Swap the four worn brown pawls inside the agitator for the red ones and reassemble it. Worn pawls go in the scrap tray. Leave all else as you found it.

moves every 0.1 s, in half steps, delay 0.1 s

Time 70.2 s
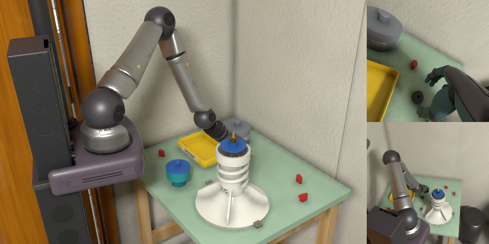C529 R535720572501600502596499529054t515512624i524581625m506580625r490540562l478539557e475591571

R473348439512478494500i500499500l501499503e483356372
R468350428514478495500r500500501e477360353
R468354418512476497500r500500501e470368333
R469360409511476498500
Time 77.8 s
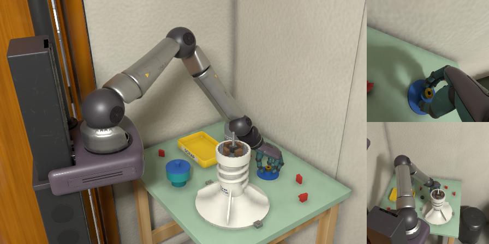C529 R567731566500600498600500510028t515523624i524566625m506566626r490543556l478542551e491607568

R498454499t500495500i500509500m500508500r500499505l500499504
R498442499i500503500r500499503l501498504
R498440499r500501505l501499505
R500448497t500501500r500499505l501499504
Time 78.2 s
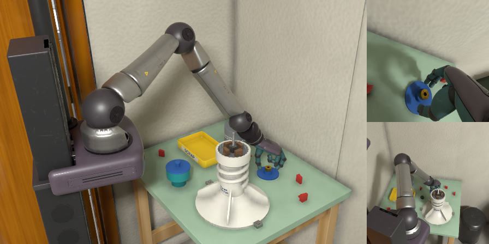C529 R567726566500600498600500510048t515515624i524578626m506578626r490541560l478540555e490601567

R498466496r500499505
Rl500500501
R498492499
hold
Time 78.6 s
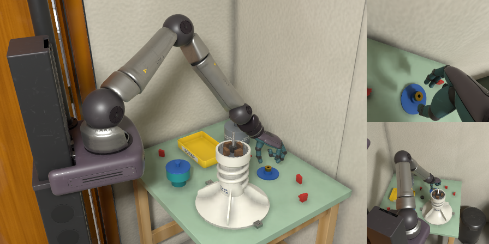C529 R567719566500600498599500510047t515516624i524578626m506578626r490540566l479539559e489595564

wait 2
Rt500497501i499504501m500495498
Rt500489501i497513501m499480487
Rt500479500i494522499m499472471
Rt500476498i494523497m500472457
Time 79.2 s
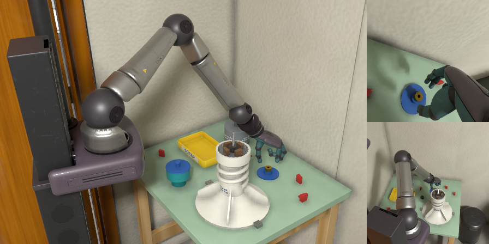C529 R567719566500600498599500510049t515512625i523583627m506570622r490540566l479539559e489595564

Rt500482497i494515497m501486463
Ri497507498m501495478
hold
hold
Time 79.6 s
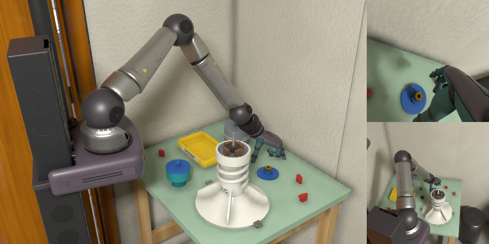C529 R567719566500600498599500510071t515489623i515605624m506544577r490540566l479539559e489595564

Rm500500499
hold
R500494497t500511502i499490502
R498476499t500519502i499482502
R497450498i500483501
R488412496t500513500i500488500
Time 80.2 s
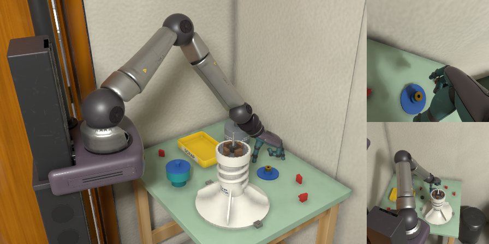C529 R567718566500600498600500510058t515497624i515596625m506544575r490540566l479539559e489595564

R477378494t500512500i500489500
R464354489500498500500t500513500i500487500
R452342485498492499500t500512500i500488500
R438340477496476495500t501502500i501497500
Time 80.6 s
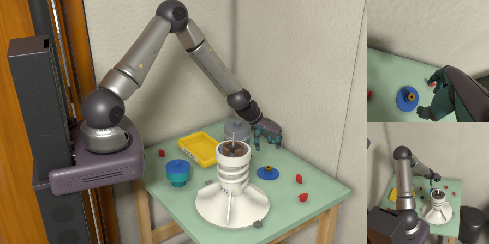C529 R564703565500600499600500510033t515514625i515580625m506544575r490540566l479539559e484580557

R425342471495460489500t501508499i501493499m500500498r500501498l500501499
R413350460494440484500t500502500i500497500m501500500r500501500l500500501
R403362450492428480500t500499500i499500500m500500501r500500501l500500501e402388346
R393382430487418473500t500504499i500494499m500499500r500499500l501500500e395406341
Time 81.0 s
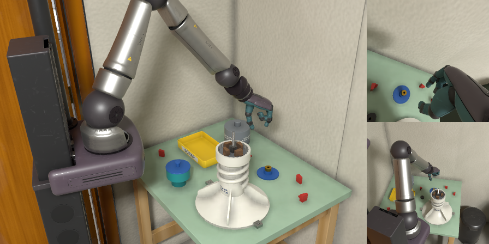C529 R554678562506600497596495527020t515522624i516571625m506544573r490541565l478539559e471559541

R385404420484418471500t500501500i499500500m499500500r500499500l501500500
R389442411477434474500t500501500i500500501
R401476412472458477500i500503501
R424506423471484482500
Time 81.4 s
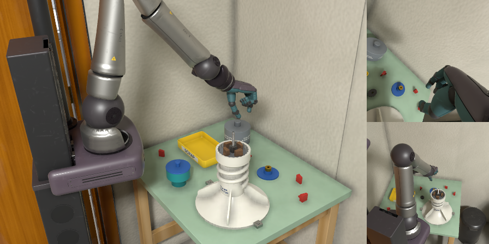C529 R539661550522597495575486564019t515523624i515571625m506543574r490540566l479539559e454546518

R446522439472502487500
R462530450471514492500
R473536456472522495500
R478542459469530495500
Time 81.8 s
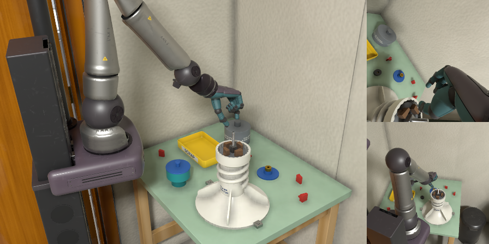C529 R529663539531593482571490570021t515522624i515572626m506543574r490540566l479539560e445545516

R484546464469536495500
R491546474475530494500
R496546485484522496500
R500548493
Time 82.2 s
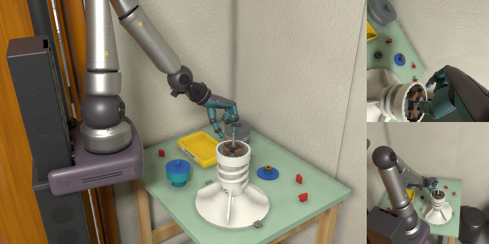C529 R526670533528588462582499558021t515522624i515572626m506543574r490540566l479539560e441550537

R499546494
R500534497
hold
hold
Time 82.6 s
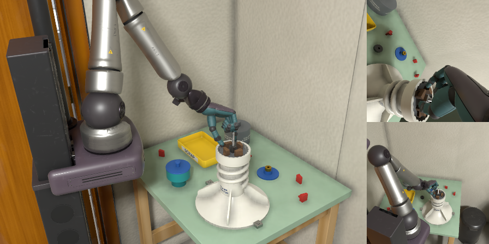C529 R526677532527586458584500554021t515522624i515572626m506543574r490540566l479539560e445556548

R498502499
hold
hold
R500500497t500505500i500494500
R501502496
